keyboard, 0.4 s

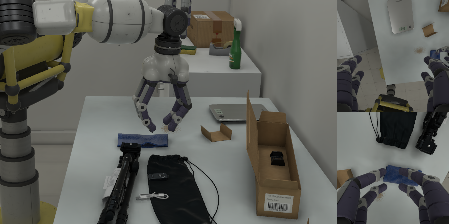R -8 643 1646, -7 100 1, -96 -7 -28, 40, tips 29 -33 234, 29 32 235, -29 33 234, -29 -32 234. L 48 401 2024, 0 100 0, -9 0 -100, 202, tips 29 117 235, 29 -117 235, -29 -117 235, -29 117 235. Camera 724, 1 35 94, 100 -3 0

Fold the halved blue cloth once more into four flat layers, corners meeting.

R> d8 r1 w1 k1 e10 l1
